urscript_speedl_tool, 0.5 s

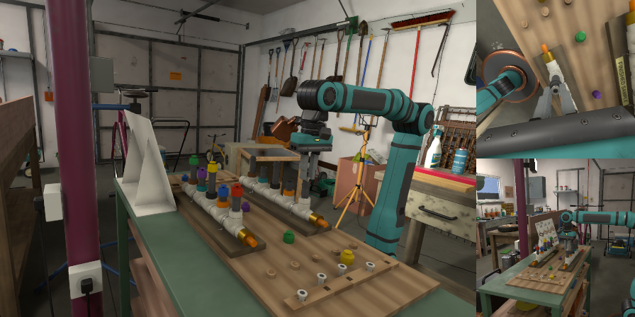R 212 213 778, 0 100 0, -94 0 -34, 17. Camera 376, 1 22 98, 100 -6 0

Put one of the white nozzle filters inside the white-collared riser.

speedl(in_tool([-0.001, 0.001, 0.004, 0.00, 0.00, 0.00]), a=5)
rq_move(181)
